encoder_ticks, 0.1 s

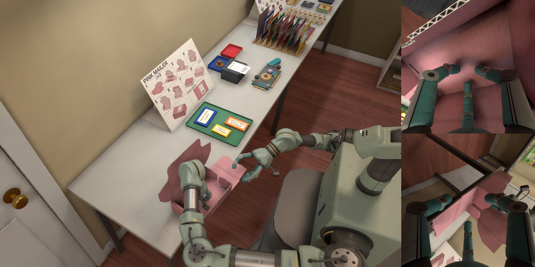R joints -6 44 -9 138 -140 63 150, 386 -156 32, 55 67 -50, 31 39 87, 71, tips 0 -43 147, 38 22 146, -38 22 146. L joints 74 17 -79 86 -135 107 113, 518 20 19, -2 -14 -99, 17 98 -14, 33, tips 0 23 145, 22 -13 147, -22 -13 146. Torso joints 266. Base. Camera 270 568 1105, 26 -61 -75, -92 -39 0
1975,2543,1947,3618,457,2768,3758,71,0,-43,147,38,22,146,-38,22,146,2891,2241,1148,3021,507,3260,3332,33,0,23,145,22,-13,147,-22,-13,146,266,0,0,2048

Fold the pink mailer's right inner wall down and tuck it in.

2013,2547,1950,3583,517,2757,3729,71,0,-43,147,38,22,146,-38,22,147,2862,2244,1154,3007,510,3232,3322,45,0,41,151,22,-13,147,-22,-13,146,265,0,0,2048
